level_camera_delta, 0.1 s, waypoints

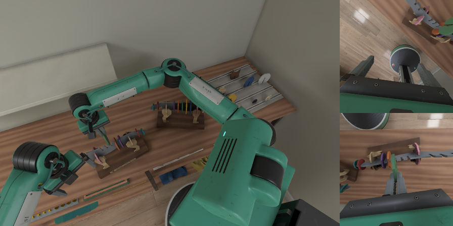R -333 704 367, 0 100 0, -86 0 -51, 5. L -337 614 146, 1 100 0, 62 0 78, 110. Base. Camera 994, -3 83 55, 100 4 0

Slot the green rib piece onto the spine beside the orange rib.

R500511501500501500495 L501500501500500501500 B500500500
